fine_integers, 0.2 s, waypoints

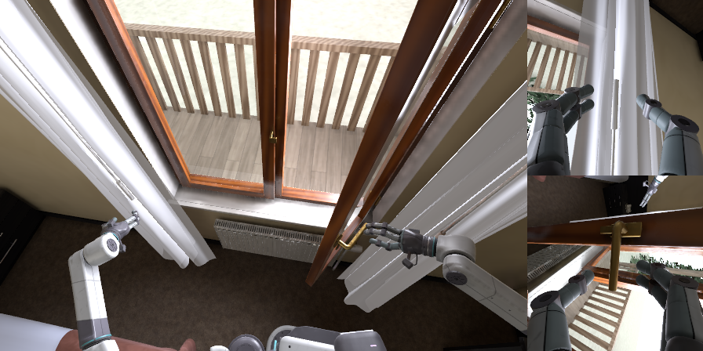R 435 -76 1318, 22 88 -42, 11 41 91, 59, tips 0 -39 145, 12 37 147, -12 38 146. L 398 838 1205, 72 32 -62, -41 91 0, 60, tips 0 39 146, 12 -38 147, -12 -38 147. Camera 37 187 2210, 54 12 -83, 18 -98 -3
43522,-7628,131773,3211,25230,16087,5906,0,-3864,14494,1152,3742,14659,-1151,3761,14646,39839,83802,120496,-4716,22009,2232,6003,0,3931,14561,1151,-3774,14701,-1151,-3791,14676

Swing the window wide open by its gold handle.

42661,-11131,133518,3195,25256,16085,5972,0,-3867,14488,1151,3779,14663,-1151,3756,14629,39798,83793,120521,-4718,22009,2245,6017,0,3953,14562,1151,-3796,14706,-1152,-3800,14669
